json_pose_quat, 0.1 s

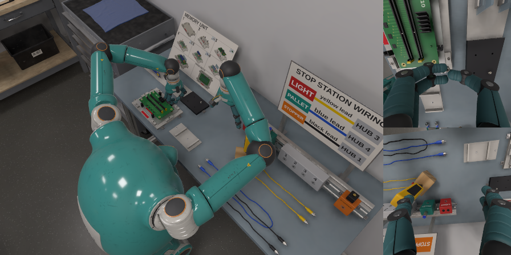R 439 18 260, 0 0 -100, 0 100 0, 126, tips 0 -75 146, 12 74 147, -12 74 147. L 407 347 76, 1 1 -100, 99 -10 1, 0, tips 0 10 129, 12 -8 131, -12 -5 130. Base. Camera -109 -533 1206, 34 50 -80, 79 -61 -4
{"right": {"position": [0.439, 0.018, 0.260], "rotation": [0.001, -0.001, -1.000, -0.002], "gripper": 0.126, "thumb": [0.000, -0.075, 0.146], "index": [0.012, 0.074, 0.147], "middle": [-0.012, 0.074, 0.147]}, "left": {"position": [0.407, 0.347, 0.076], "rotation": [0.001, 0.743, 0.670, 0.007], "gripper": 0.000, "thumb": [0.000, 0.010, 0.129], "index": [0.012, -0.008, 0.131], "middle": [-0.012, -0.005, 0.130]}, "base": [0.000, 0.000, 0.000]}

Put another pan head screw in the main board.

{"right": {"rotation": [0.000, -0.001, -1.000, -0.001]}, "left": {"position": [0.357, 0.345, 0.076], "rotation": [0.000, 0.743, 0.670, 0.003], "thumb": [0.000, 0.008, 0.128], "index": [0.012, -0.004, 0.129], "middle": [-0.012, -0.006, 0.130]}}
